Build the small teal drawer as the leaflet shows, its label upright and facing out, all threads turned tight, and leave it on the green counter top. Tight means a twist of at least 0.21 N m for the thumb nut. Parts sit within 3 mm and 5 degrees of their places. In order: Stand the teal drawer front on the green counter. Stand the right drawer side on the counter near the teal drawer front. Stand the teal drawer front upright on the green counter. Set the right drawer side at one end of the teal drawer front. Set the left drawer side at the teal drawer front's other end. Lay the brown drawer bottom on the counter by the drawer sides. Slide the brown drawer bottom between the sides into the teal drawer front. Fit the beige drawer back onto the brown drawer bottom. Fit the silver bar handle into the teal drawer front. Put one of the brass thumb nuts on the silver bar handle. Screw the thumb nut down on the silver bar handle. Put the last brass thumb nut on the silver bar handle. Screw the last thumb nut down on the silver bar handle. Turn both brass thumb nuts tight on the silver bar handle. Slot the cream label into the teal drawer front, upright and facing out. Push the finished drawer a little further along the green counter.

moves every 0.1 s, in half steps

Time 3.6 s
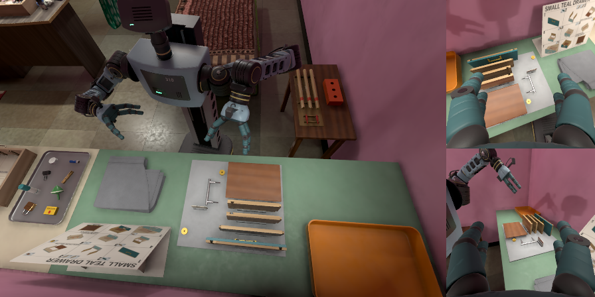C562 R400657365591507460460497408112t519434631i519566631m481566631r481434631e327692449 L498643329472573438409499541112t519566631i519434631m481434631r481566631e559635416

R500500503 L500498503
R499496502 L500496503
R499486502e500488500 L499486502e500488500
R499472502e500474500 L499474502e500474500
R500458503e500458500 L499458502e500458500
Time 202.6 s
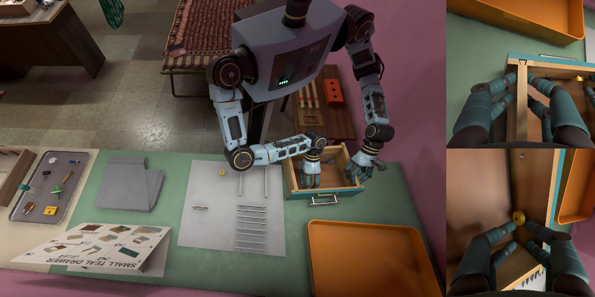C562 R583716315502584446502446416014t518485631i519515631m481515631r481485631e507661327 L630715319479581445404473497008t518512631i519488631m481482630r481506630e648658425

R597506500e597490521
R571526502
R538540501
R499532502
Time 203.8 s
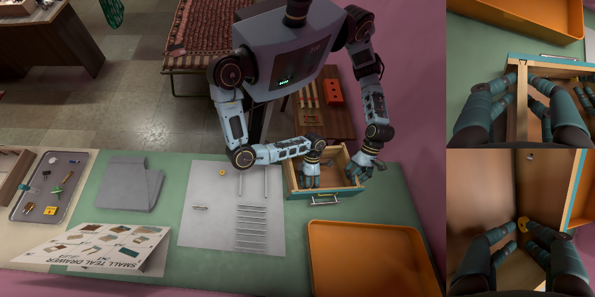C562 R583722315503584446503446416015t518485631i519516631m481515631r481485631e508662328 L630715319479580445404473497008t518512631i519488631m481482630r481506630e648658425

R449502502
R466484500
R494462500
R534456500
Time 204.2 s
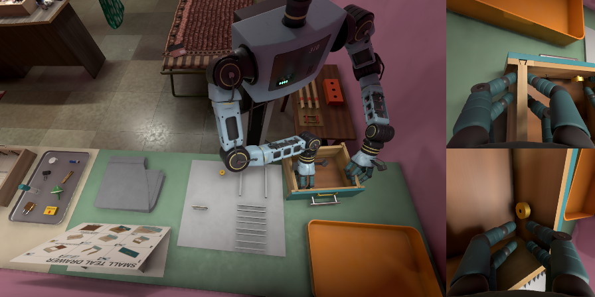C562 R577719315502584446502446416014t518485631i519515631m481515631r481485631e503661326 L630715319479581445404473497008t518512631i519488631m481482630r481506630e648658425

R567468501
R589488499
R597506500e597490521
R572526501
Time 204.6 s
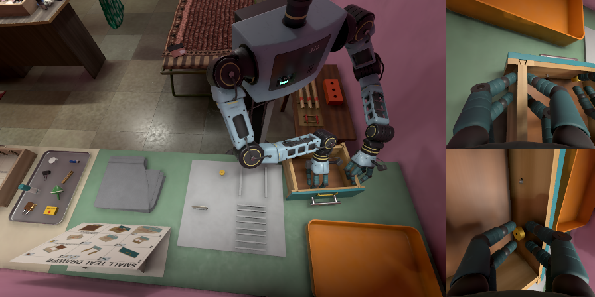C562 R592717315501584446503446416013t518485631i519515631m481515631r481485631e515660329 L630715319479581445404473497008t518512631i519488631m481482630r481506630e648658425

R538540501
R499536502
R473524501i500501500
R470508501 Lt501474486i499536476m499536478r499465472
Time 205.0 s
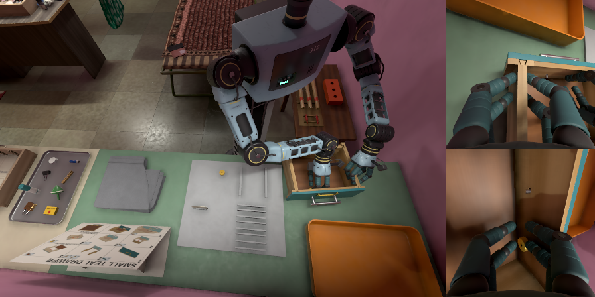C562 R593722315502584446503446416014t518485631i519515631m481516631r481485631e519660331 L630715319479581445404473497008t518512631i519488631m481482630r481506630e648658425

R479504500
hold
hold
Rm500498500
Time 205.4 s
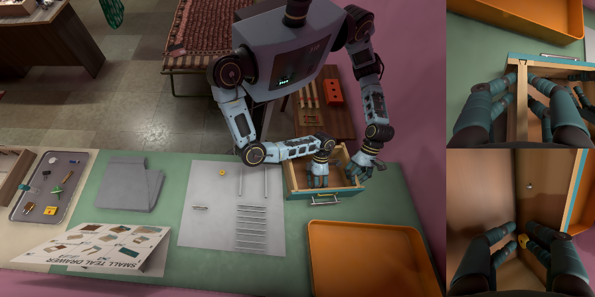C562 R592722315502584446503446416014t518485631i519515631m481517631r481485631e517661330 L630715319479580444404473497008t519512631i519488631m481482630r481506630e648658425

hold
R488502498m500497500
R480498499
R469500500
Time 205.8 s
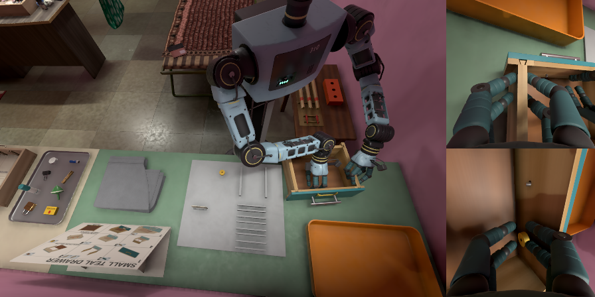C562 R590722315502584446503446416014t518485631i519515631m481516631r481485631e516661330 L630715319479580445404473497008t519512631i519488631m481482630r481506630e648659425

R462504502
R457506501
R455504501
R460502501m500501500
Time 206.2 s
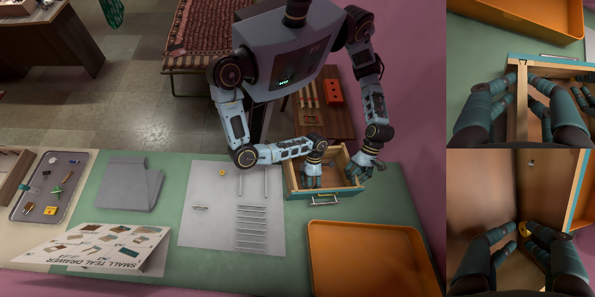C562 R585723315502584446503446416014t518485631i519516631m481514631r481485631e510662329 L630715319479581445404473497008t519512631i519488631m481482630r481506630e648658425

Rm500501500
R483504501i500498500
hold
Ri500497500
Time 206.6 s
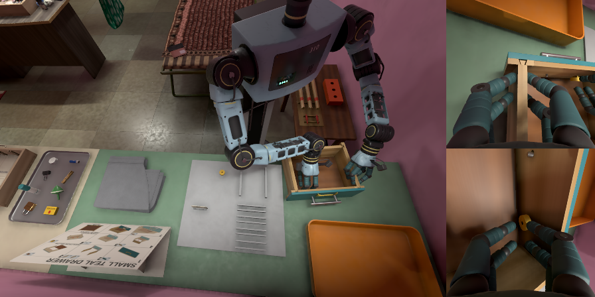C562 R582722315503584446502446416016t518485631i519517631m481515631r481485631e507662328 L630715319479580445404473497008t519512631i519488631m481482630r481506630e648658425

hold
R493504499
R484500500i500496500
R476498501e485494490
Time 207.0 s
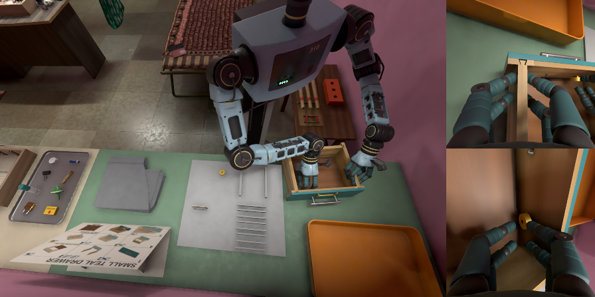C562 R581722315502584446502446416015t518485631i519516632m481515631r481485631e506662328 L630715319479580445404473497008t519512631i519488631m481482630r481506630e648658425

R469500500i500496499
R467500501i500496499
R480482502
R500460503i500499500
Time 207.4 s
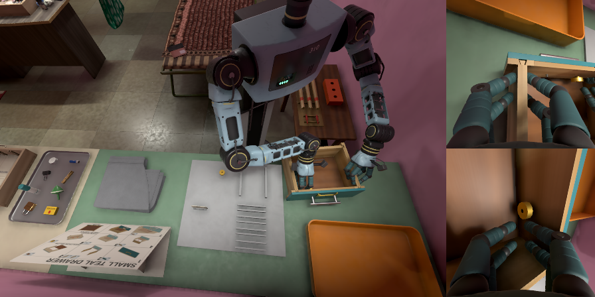C562 R577721315502584446502446416012t518485631i519513631m481515631r481485631e503661327 L630715319479581445404473497008t519512631i519487631m481482630r481506630e648658425

R536456501i500502500
R568468500
R592490499
R597506500e597490521
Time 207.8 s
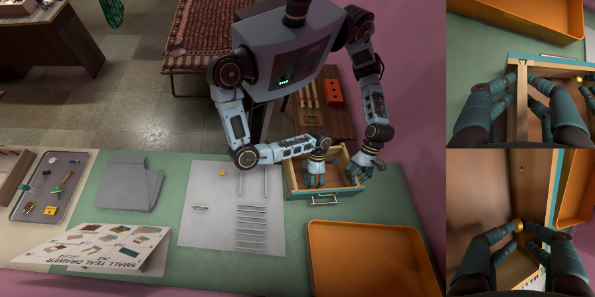C562 R588717315501584446502446416013t518485631i519515631m481515631r481485631e511660327 L630715319479581445404473497008t519512631i519487631m481482630r481506630e648658425

R572526501
R537540500
R499536502
R472524502
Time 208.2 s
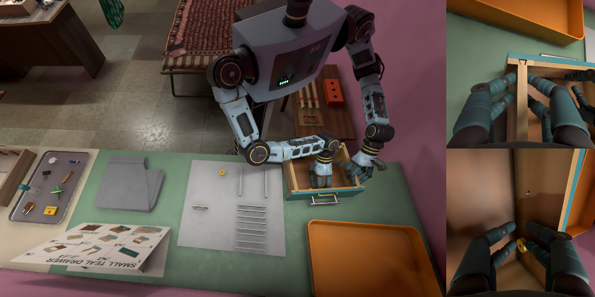C562 R594722315501584446502446416014t518485631i519515631m481515631r481485631e520660331 L630715319479580444404473497008t519512631i519487631m481482630r481506630e648658425

R472508502
R479504500
hold
hold
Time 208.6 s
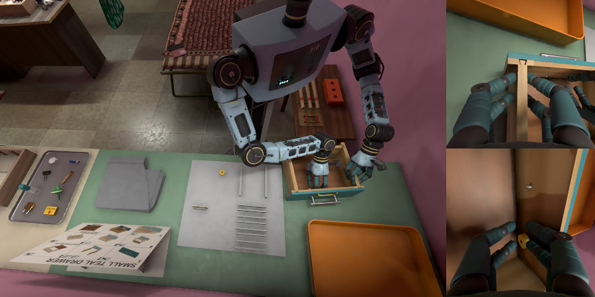C562 R592722315502584446503446416014t518485631i519515631m481517631r481485631e517661330 L630715319479580444404473497008t519512631i519488631m481482630r481506630e648658425

Rm500497500
hold
R488502498
R479498500m500496500
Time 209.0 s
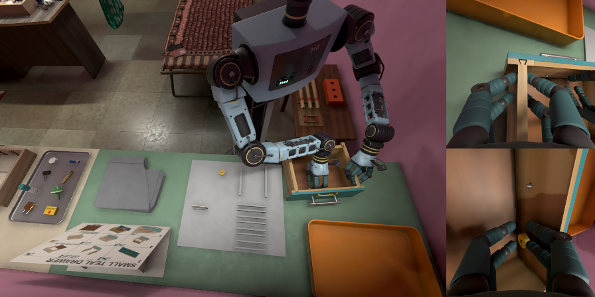C562 R591722315502584446503446416014t518485631i519515631m481517631r481485631e517661330 L630715319479580444404473497008t519512631i519488631m481482630r481506630e648658425

R469500500
R463504500m500496500
R457506501 Lt500474486r500465471
R456504502m500499500
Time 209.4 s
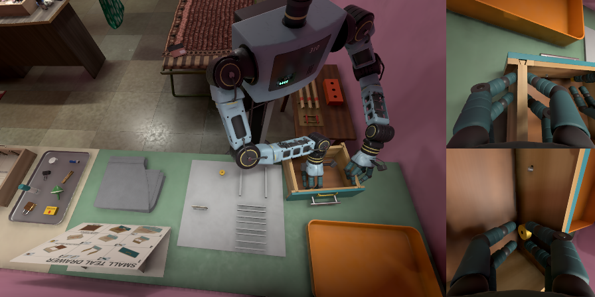C562 R585723315502584446503446416014t518485631i519515631m481513631r481485631e512661329 L630715319479581445404473497008t519512631i519487631m481482630r481506630e648658425

R461502503m500501500
R473502501m500502500
hold
Ri500498500
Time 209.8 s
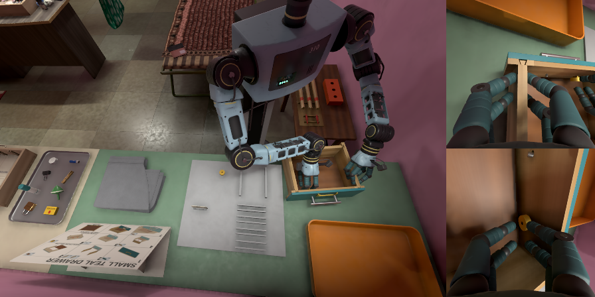C562 R582722315503584446502446416016t518485631i519517631m481515631r481485631e507662328 L630715319479580444404473497008t519512631i519488631m481482630r481506630e648658425

Ri500497500
hold
R493504499
R484500500i500497500
R476498501i500496500
